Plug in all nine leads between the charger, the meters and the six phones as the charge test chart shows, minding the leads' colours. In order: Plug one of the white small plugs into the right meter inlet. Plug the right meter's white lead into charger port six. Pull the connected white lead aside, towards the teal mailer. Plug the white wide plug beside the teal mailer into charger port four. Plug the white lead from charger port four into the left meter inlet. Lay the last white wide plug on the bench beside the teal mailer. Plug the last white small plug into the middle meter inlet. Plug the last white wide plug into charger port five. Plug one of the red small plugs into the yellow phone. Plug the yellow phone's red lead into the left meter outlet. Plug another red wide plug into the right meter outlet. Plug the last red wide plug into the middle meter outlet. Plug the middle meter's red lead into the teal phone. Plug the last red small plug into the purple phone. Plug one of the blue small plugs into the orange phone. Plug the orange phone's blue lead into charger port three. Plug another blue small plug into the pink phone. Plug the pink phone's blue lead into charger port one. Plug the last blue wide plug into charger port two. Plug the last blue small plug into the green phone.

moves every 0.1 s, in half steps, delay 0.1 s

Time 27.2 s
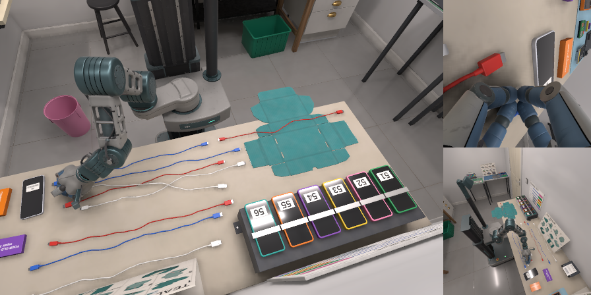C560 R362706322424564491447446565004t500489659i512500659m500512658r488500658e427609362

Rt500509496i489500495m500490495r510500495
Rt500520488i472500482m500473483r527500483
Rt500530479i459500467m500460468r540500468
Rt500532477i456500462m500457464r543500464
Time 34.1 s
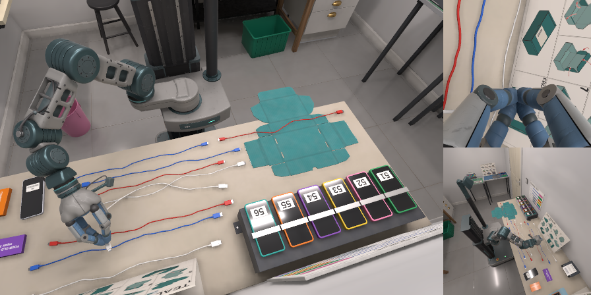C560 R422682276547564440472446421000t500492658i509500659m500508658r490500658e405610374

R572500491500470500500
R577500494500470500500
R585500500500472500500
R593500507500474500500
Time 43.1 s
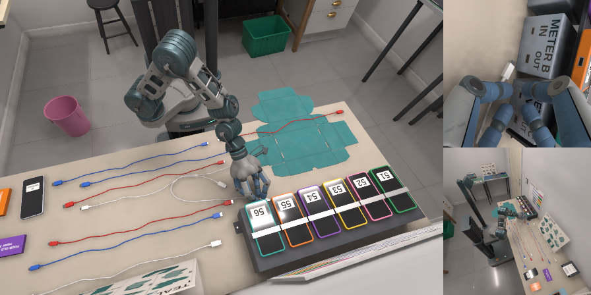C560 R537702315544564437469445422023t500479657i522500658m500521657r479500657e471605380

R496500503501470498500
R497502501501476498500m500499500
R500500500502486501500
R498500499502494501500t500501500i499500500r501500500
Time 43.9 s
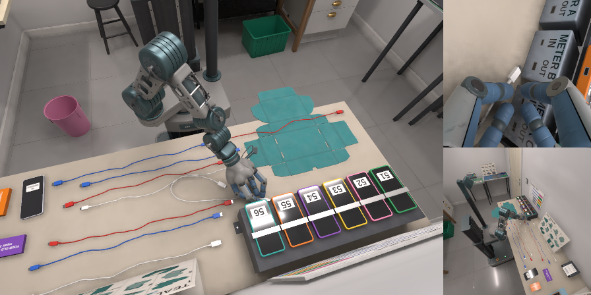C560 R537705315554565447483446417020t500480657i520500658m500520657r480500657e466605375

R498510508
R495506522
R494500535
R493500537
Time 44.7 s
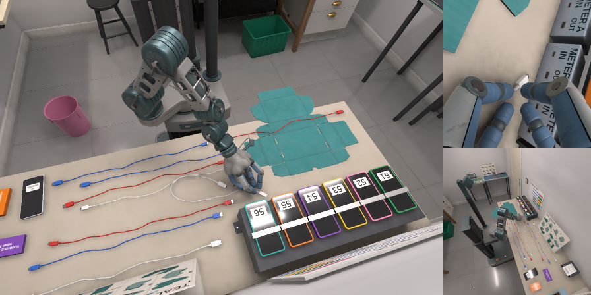C560 R535706326555564446483446418020t500481657i520500658m500520657r480500657e466603381

R499484502500494500500
R501476498500486500500
R498474495500476500500
R499474493500468500500
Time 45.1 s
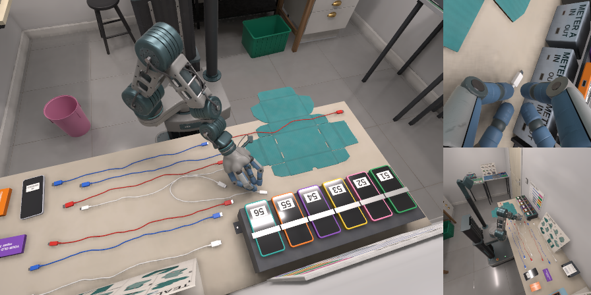C560 R535701326559565452491446416020t500481657i520500658m500520657r480500657e461601380

R499476488500462500500
R500476487501460498500
R500478482501460498500
R499480479501460498500
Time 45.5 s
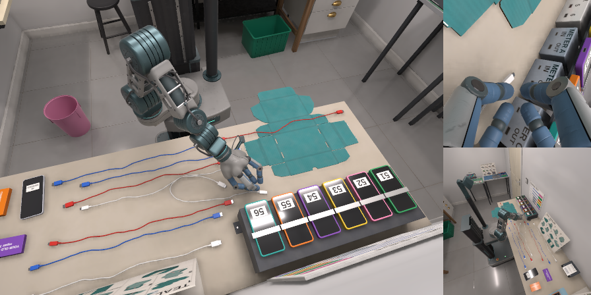C560 R535697324570564469513446417020t500481657i520500658m500520657r480500657e454601374

R500482478500460500500
R500486473500462500500
R502490474501466498500
R502494474501474498500
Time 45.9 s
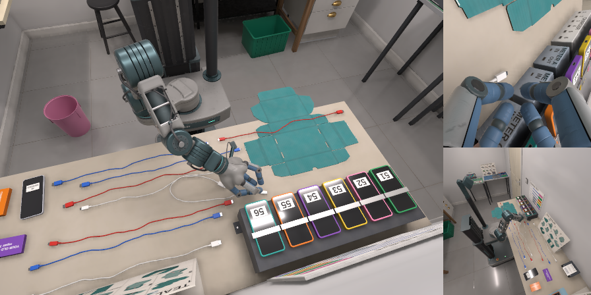C560 R535693320576564489535446424020t500481657i520500658m500520657r480500657e452604365

R501496480500484500500
R500498491
hold
hold
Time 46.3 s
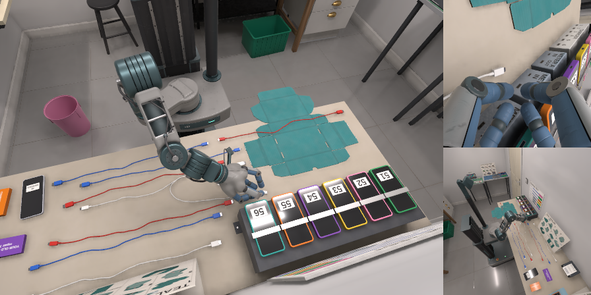C560 R535693318576564494540446426020t500481657i520500658m500520657r480500657e452606361

hold
R507518508500502500500
R514534516500504500500
R517544520500506500500
R516544517500506500500e517518497
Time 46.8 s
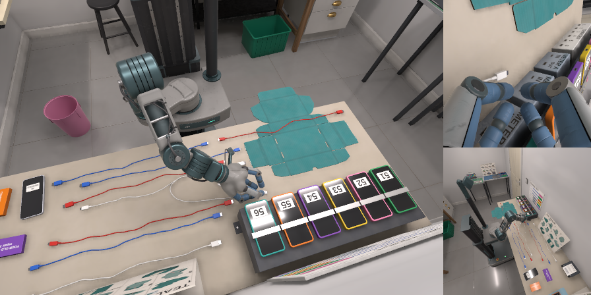C560 R537698320576564493539446425020t500481657i520500658m500520657r480500657e455607360

R512540513e513518496
R508530506500502500500e513516491
R505522503e512508490
R504514500
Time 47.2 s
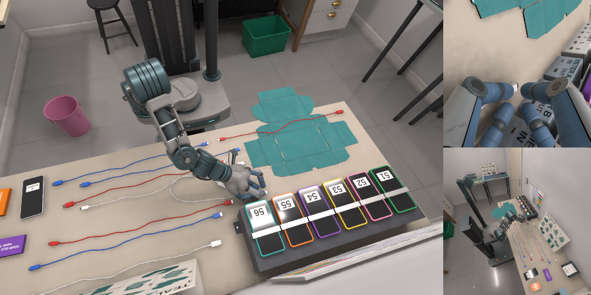C560 R540705322576564491537446424020t500481657i520500658m500520657r480500657e457611358

hold
hold
hold
R500498500
R500496500
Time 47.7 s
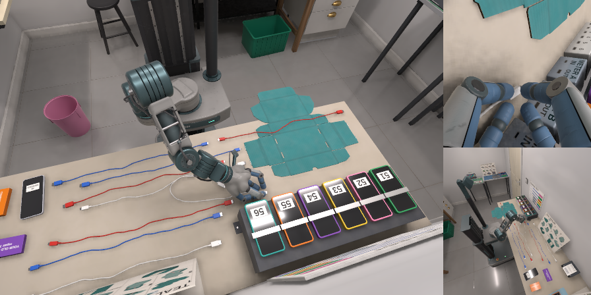C560 R540706322576564491537446424020t500481657i520500658m500520657r481500657e458611358

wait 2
Rt500501500i499500499m500499500r501500500
Rt500506497i490500495m500491496r509500496
Rt500503500i497500500m500497500r503500500
Rt500507496i488500494m500488494r512500494
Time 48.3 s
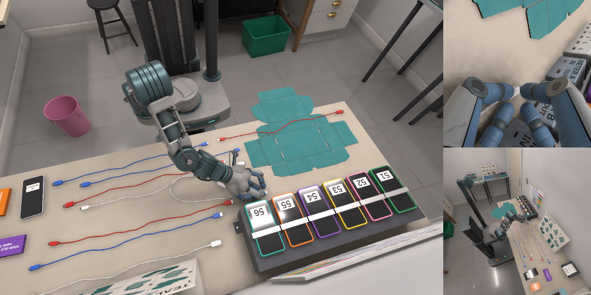C560 R540706322576564491537446424013t500484656i515500656m500516656r485500656e458611358

Rt500513493i479500488m500479488r521500488
Rt500502500i497500499m500497499r503500499
Rt500500501i498500499m500497499r502500499
Rt500497502i503500502m500503502r497500502
Rt500496502i505500503m500505503r495500503
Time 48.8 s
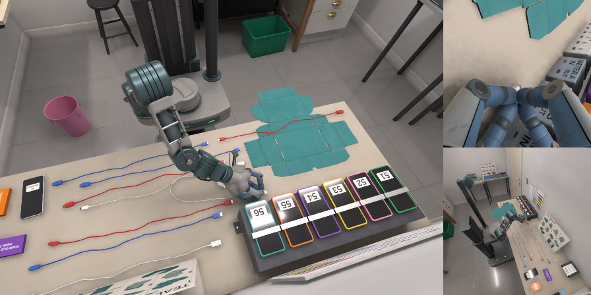C560 R540706322576564491537446424006t500487656i511500655m500512655r489500655e458611358

R500502500t500497502i505500503r495500503
R500504500
R500504500
hold
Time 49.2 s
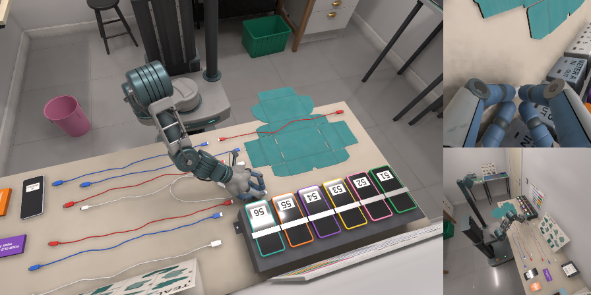C560 R540706322576564491537446424014t500484658i516500657m500516658r484500657e458611358

hold
Rt500505500i495500500m500495500r505500500
hold
Rt500505500i495500500m500494500r505500500
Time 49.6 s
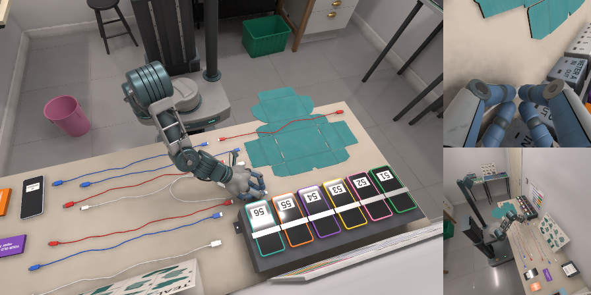C560 R540706322576564491537446424008t500487658i513500658m500514658r487500658e458611358

Rt500506500i495500500m500494500r505500500
Rt500506500i494500500m500494500r506500500
Rt500506499i493500499m500493499r507500499
Rt500514492i481500489m500480489r519500489
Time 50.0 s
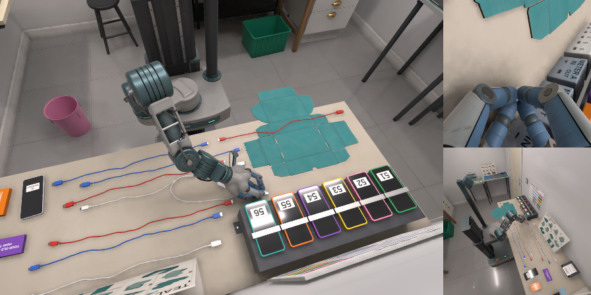C560 R540706322576564491537446424003t500489660i511500660m500511660r489500660e458611358

Rt500524484i466500476m500465476r534500476
Rt500531478i457500464m500456463r542500464
Rt500531478i456500463m500456462r543500463
hold
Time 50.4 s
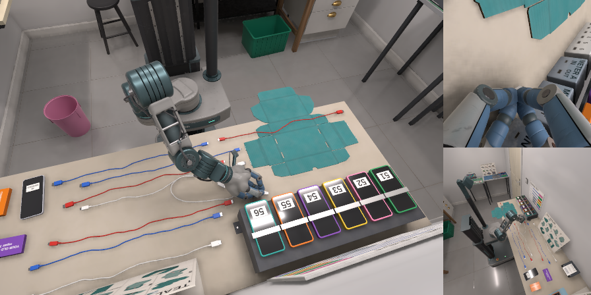C560 R540706322576564491537446424000t500492658i509500658m500509659r491500659e458611358

Ri457500463
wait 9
R500498500
R500492500
R500486500
R496480498
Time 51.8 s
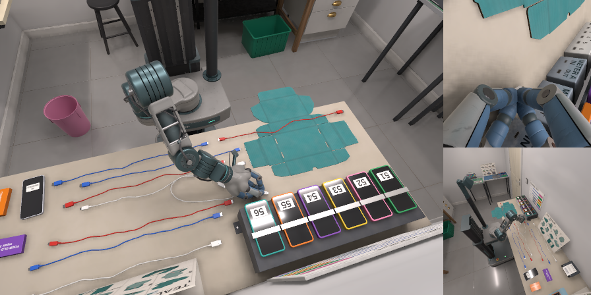C560 R540705322576564491537446424000t500492658i509500658m500509659r491500659e457610359

R491472495
R487468491
R486466488
R489478490
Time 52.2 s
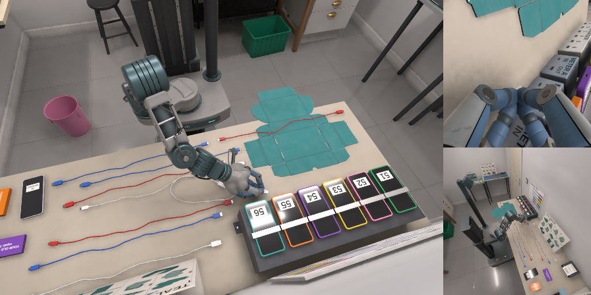C560 R538700321576564491537446424000t500492658i509500658m500509659r490500659e454608361

hold
hold
hold
R499500502500508500500
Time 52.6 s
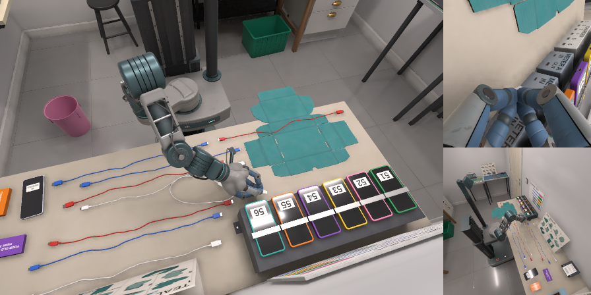C560 R537698320576564491537446424000t500492658i509500658m500509659r490500659e453607361

R499502502500516500500
R498500504500522500500
R496502503500526500500
R496502503500530500500
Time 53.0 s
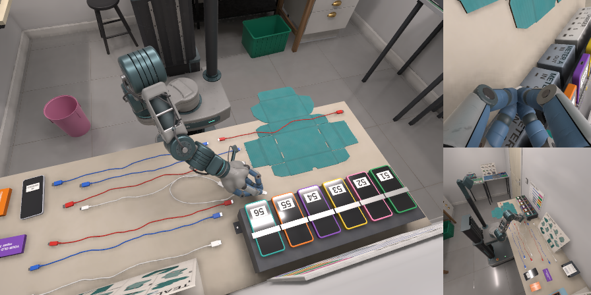C560 R536698320574564480525446420000t500492658i509500658m500509659r490500659e454605366

R498502504500530500500
R498500504500530500500
R496502503499528502500
R498502504499528502500
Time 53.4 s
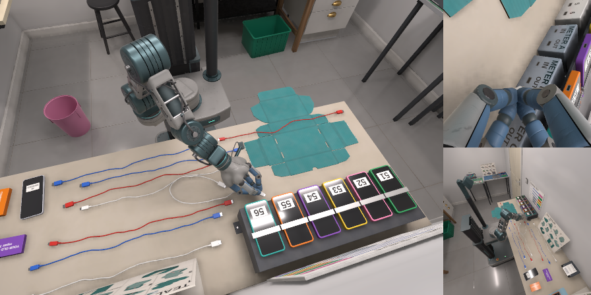C560 R535698320568564465508446416000t500492658i509500658m500509659r490500659e456602372

R498502504500530500500
R498502504500530500500
R498504504499530502500
R500502504499530502500
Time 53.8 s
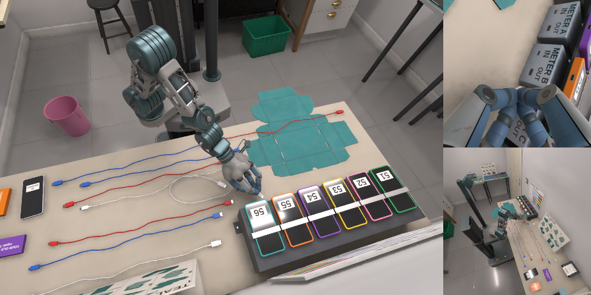C560 R535699320559565452490446416000t500492658i509500658m500509659r490500659e460600377

R500502504500530500500e526506524
R498502504500530500500
R498504504499530502500
R501504503499530502500
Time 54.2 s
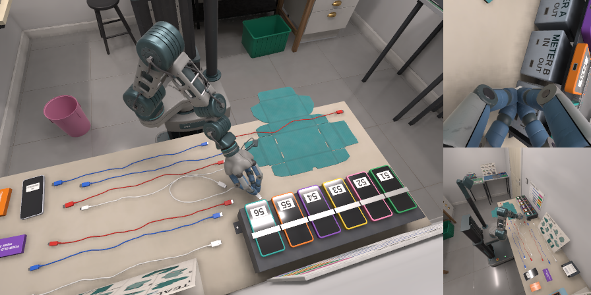C560 R534699320548565440473446420000t500492658i509500658m500509659r491500659e466601382

R501504503500530500500
R498504504500528500500
R500504504499528502500
R502504505497530501500
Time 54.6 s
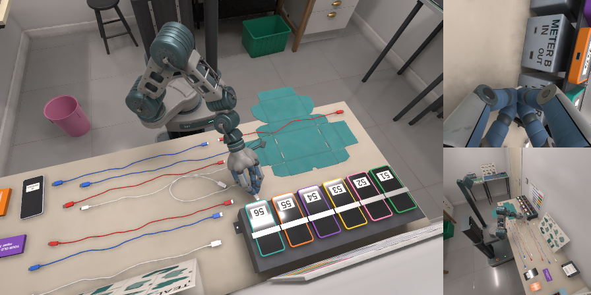C560 R534700321534565432457446427000t500492658i509500658m500509659r491500659e473604385

R500504504498530499500
R500502504500524500500
R498502504500516500500
R499502502499508502500
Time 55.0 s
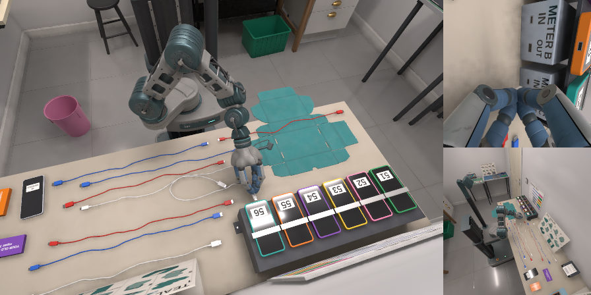C560 R533701322522564427445446436000t500492658i509500658m500509659r491500659e479606387

hold
R500500500500502500500
hold
hold
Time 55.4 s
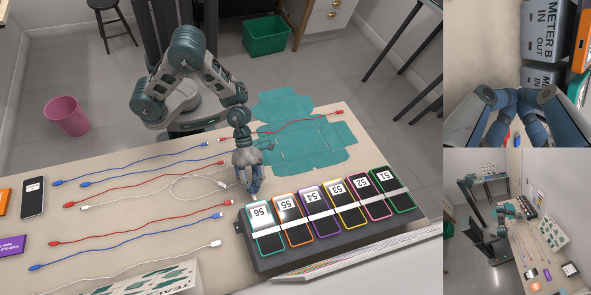C560 R533701322520564426444446437000t500492658i509500658m500509659r491500659e480607387

R505504494
R511506488
R512508486
R511506488
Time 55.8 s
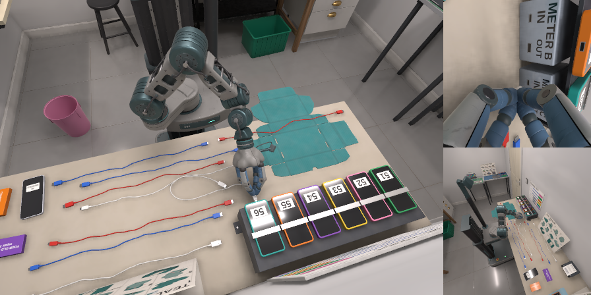C560 R535702320520564426444446437000t500492658i509500658m500509659r491500659e482608385

R507502490
R505500491
R502500492
R502500492
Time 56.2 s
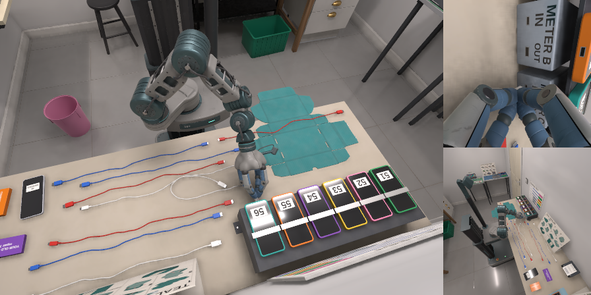C560 R536702318520564426444446437000t500492658i509500658m500509659r491500659e483608384

R502500492
R501500494
R501498494
R502498492
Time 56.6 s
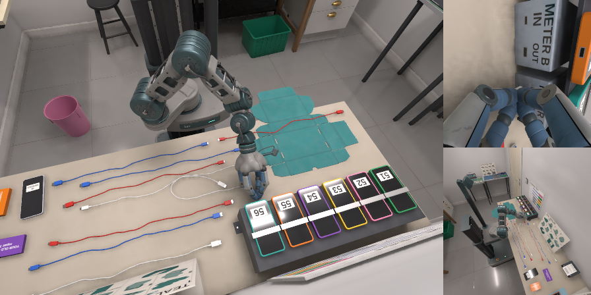C560 R536702317520564426444446437000t500492658i509500658m500509659r490500659e483608384

hold
R501500494
hold
hold
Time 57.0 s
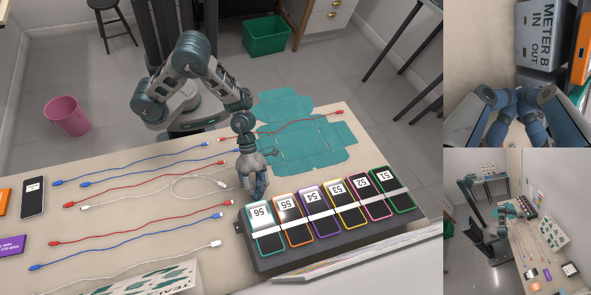C560 R536702316520565427444446437000t500492658i509500658m500509659r490500659e483608383

R502500492
R503500490
R503498490
R502498487
hold
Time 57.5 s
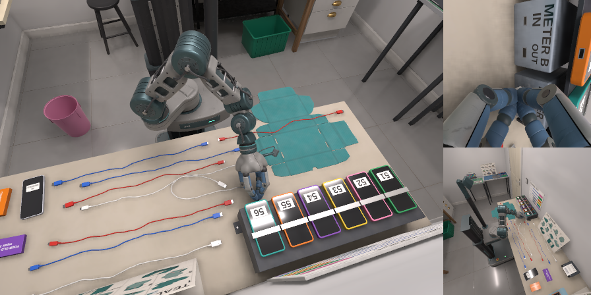C560 R536702316520565427444446437000t500492658i509500658m500509659r490500659e483608383

hold
R503500490498500499500
hold
hold
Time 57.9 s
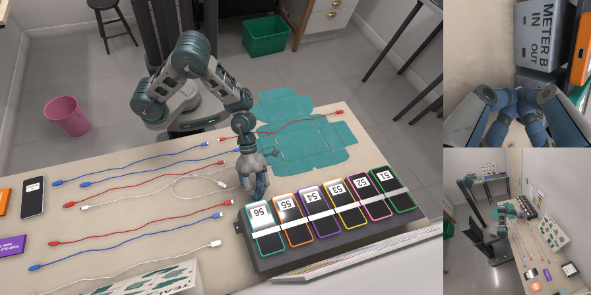C560 R536702316520565427444446437000t500492658i509500658m500509659r490500659e483608383

hold
hold
R502500487
R503500486
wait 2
R503498486
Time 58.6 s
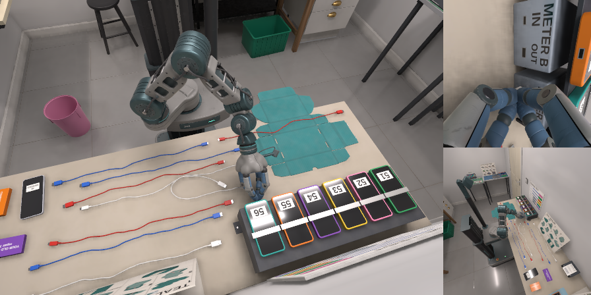C560 R537702316520565427445446436000t500492658i509500658m500509659r490500659e483608383

hold
hold
R505500487
hold
hold
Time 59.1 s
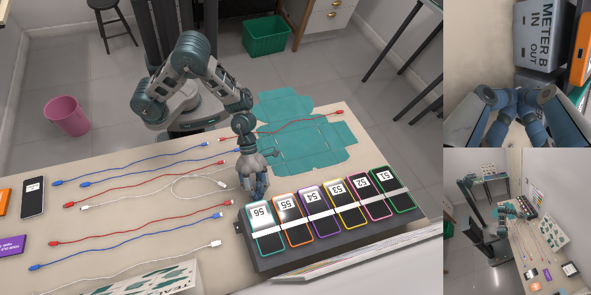C560 R537702316520565427445446436000t500492658i509500658m500509659r490500659e483608383

hold
R503500490
R503502490
hold
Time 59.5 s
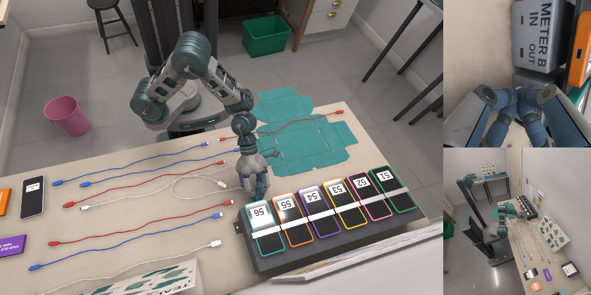C560 R537702315520565427444446437000t500492658i509500658m500509659r490500659e483608382

R504502488
hold
hold
R502502492
R502502496t500530478m500458463
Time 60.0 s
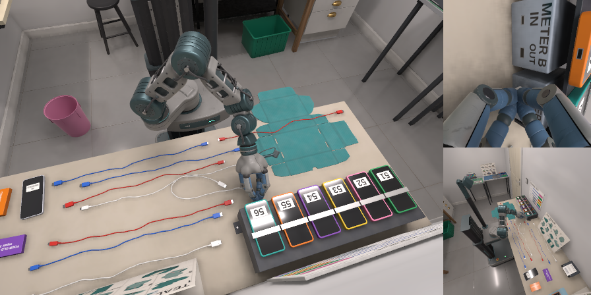C560 R537702315520565427444446437000t500492658i509500658m500509659r490500659e483609382

R500502500t500521485i468500475m500468475r533500475
Rt500504494i491500491m500491491r510500491
Rt500491499i508500498m500509498r492500498
R499498502t500490500i510500499m500510499r490500499
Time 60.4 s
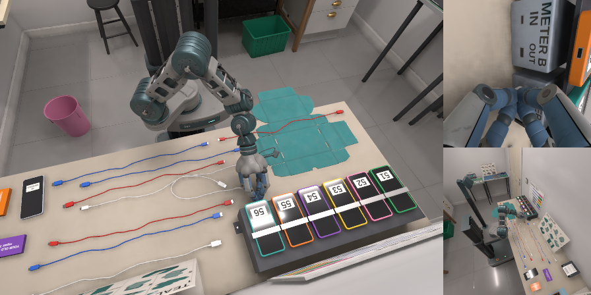C560 R537702315520564426444446437001t500490657i510500657m500510658r490500658e483609383

R499494506i508500501
R497488510
R494478517
R486466522500498500500
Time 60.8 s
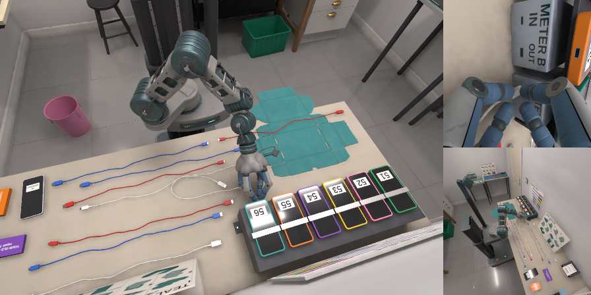C560 R536701316521564426444446437019t500481657i519500657m500519657r481500657e481607384

R472454524500490500500
R458450521500478500500
R446456518500470500500
R440464512500464500500
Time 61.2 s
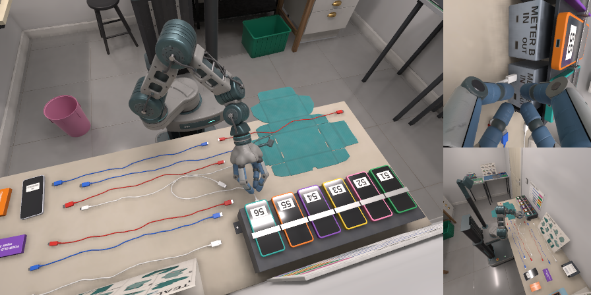C560 R530691321529564429451446432019t500481657i519500658m500519657r480500657e465599387

R440474508502460501500
R436482506502460501500
R437490504502460501500e406490531
R438496502500462500500e424498535
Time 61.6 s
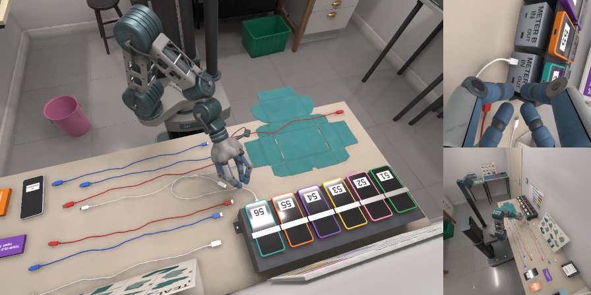C560 R518687324546565439472446421019t500481657i519500658m500519657r480500657e442595392

R436498502501462498500e444502527
R436504499503460499500e458506512
R432510497501460498500
R431520499501462498500
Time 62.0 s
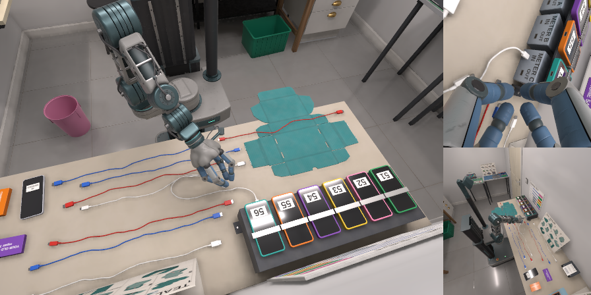C560 R505687324561565454495446416019t500481657i519500658m500519657r480500657e433596395

R443528498501472498500
R458532499501482498500
R478522500
hold
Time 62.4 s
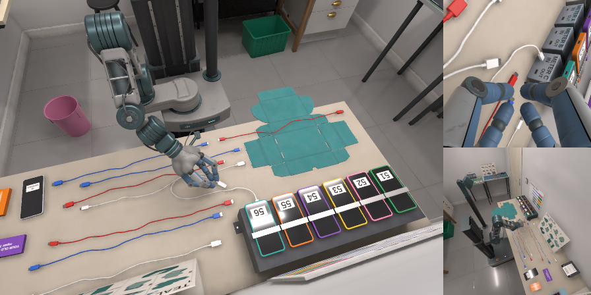C560 R494692325568564466509446416019t500481657i519500658m500519657r480500657e430598388

R500502500
R500500500500500500500
hold
R505508507
R515524519500504500500
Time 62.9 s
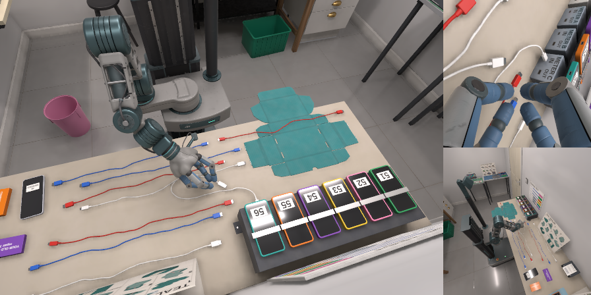C560 R494693325569564466509446416019t500481657i519500658m500519657r480500657e430599387

R523538530500506500500
R526544533500506500500
R522544527500506500500e523518498
R517538515e517524497
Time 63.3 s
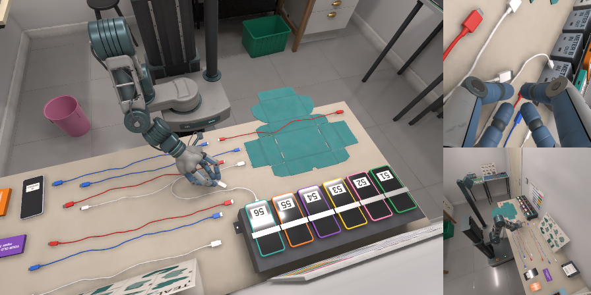C560 R499701331567564464506446416019t500481657i519500658m500519657r480500657e434601385

R509528509e512520495
R504520500e507510490
R501510498e504502493
Re501502494
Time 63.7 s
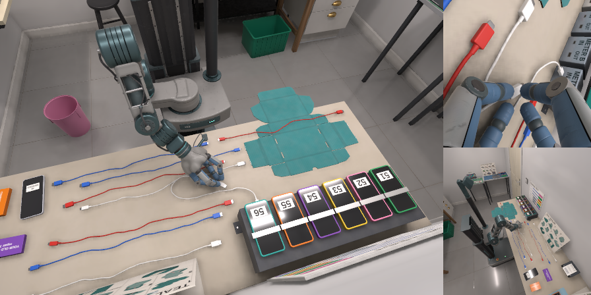C560 R501706332567564462505446416019t500481657i519500658m500519657r481500657e436604384

hold
hold
Rt500499501r499500501
hold
hold
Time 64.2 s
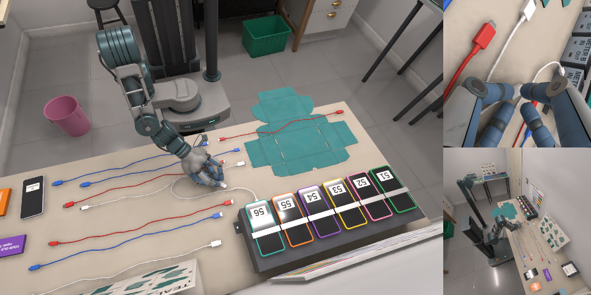C560 R500706332567564463505446416019t500482657i519500658m500519657r481500657e436604384

R500498500t500498500
R500496500
R502496501t500498500
Rt500500501
Rt500501500
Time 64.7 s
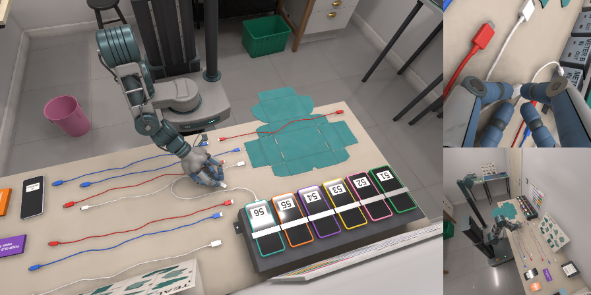C560 R501706332567564463505446416021t500480658i519500658m500519657r481500658e436603384

hold
Rt500503498i496500498m500496498r505500498
Rt500509495i486500493m500487493r514500493
Rt500504498i494500497m500495497r506500497
Rt500510496i485500492m500486493r515500492
Rt500514492i478500485m500478486r522500485
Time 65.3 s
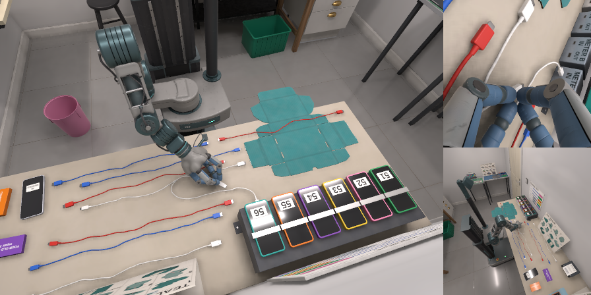C560 R501706332567564463505446416008t500486655i511500654m500513654r488500654e436603384

Rt500517489i474500481m500474482r526500481
Rt500495504i507500505m500506505r493500505
Rt500494503i505500503m500505503r495500503
hold
